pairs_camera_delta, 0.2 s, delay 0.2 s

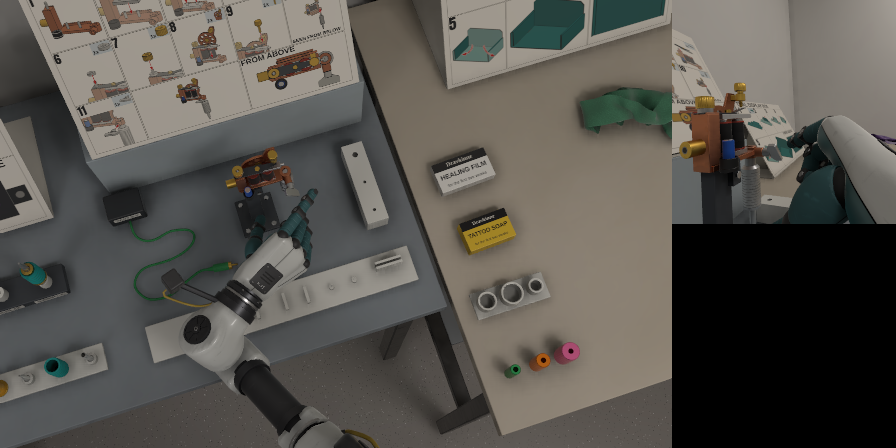R -77 -21 1259, 18 -72 67, 74 -35 -57, 64, tips 16 -6 124, 15 103 125, 6 44 74, -10 41 66, -21 39 59. Base. Camera 1327, 0 -29 -96

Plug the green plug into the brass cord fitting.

position x=-2 y=+35 z=+0 rotation rx=-9.8 ry=+3.4 rz=-8.2 grip=-29 thumb thumb_x=+0 thumb_y=+21 thumb_z=-15 index index_x=+0 index_y=-21 index_z=-13 middle middle_x=+0 middle_y=+0 middle_z=+0 ring ring_x=+0 ring_y=+0 ring_z=+0 little little_x=+1 little_y=+0 little_z=+0 | base forward=+0 left=+0 turn_left=+0.0
